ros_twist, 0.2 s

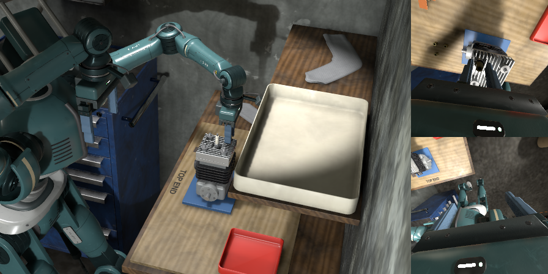R 311 -166 527, 0 0 -100, 0 -100 0, 110. L 503 285 218, 1 -1 -100, 0 -100 1, 28. Base. Camera 799 -1071 1240, -21 77 -60, 96 29 3

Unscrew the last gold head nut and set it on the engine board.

right_twist: {linear: {x: 0.000, y: 0.000, z: 0.000}, angular: {x: 0.00, y: 0.00, z: 0.00}}
right_gripper: {position: 0.110}
left_twist: {linear: {x: 0.001, y: -0.002, z: 0.001}, angular: {x: 0.00, y: 0.00, z: 0.00}}
left_gripper: {position: 0.000}
cmd_vel: {linear: {x: 0.000, y: 0.000}, angular: {z: 0.00}}
